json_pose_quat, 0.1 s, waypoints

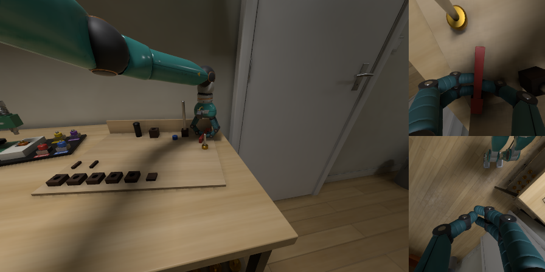R 332 -272 337, 0 1 -100, 0 100 1, 0, tips 0 -7 145, 12 3 146, -12 3 146. L 600 366 11, 0 -1 -100, -32 95 -1, 6, tips 0 14 129, 12 -10 130, -12 -10 130. Base. Head 37 26. Camera 181 55 268, 72 54 -44, 60 -80 0
{"right": {"position": [0.332, -0.272, 0.337], "rotation": [0.000, -0.001, 1.000, 0.003], "gripper": 0.000, "thumb": [0.000, -0.007, 0.145], "index": [0.012, 0.003, 0.146], "middle": [-0.012, 0.003, 0.146]}, "left": {"position": [0.600, 0.366, 0.011], "rotation": [0.002, 0.161, -0.987, 0.003], "gripper": 0.006, "thumb": [0.000, 0.014, 0.129], "index": [0.012, -0.010, 0.130], "middle": [-0.012, -0.010, 0.130]}, "base": [0.000, 0.000, 0.000], "head": [0.644, 0.454]}

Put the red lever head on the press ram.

{"right": {"position": [0.332, -0.272, 0.336], "rotation": [0.001, 0.000, 1.000, 0.000], "gripper": 0.001, "thumb": [0.000, -0.006, 0.145], "index": [0.012, 0.002, 0.146], "middle": [-0.012, 0.002, 0.146]}, "left": {"position": [0.600, 0.366, 0.012], "rotation": [0.004, 0.161, -0.987, -0.001], "gripper": 0.000, "thumb": [0.000, -0.001, 0.119], "index": [0.012, 0.004, 0.122], "middle": [-0.012, 0.004, 0.122]}, "head": [0.637, 0.449]}
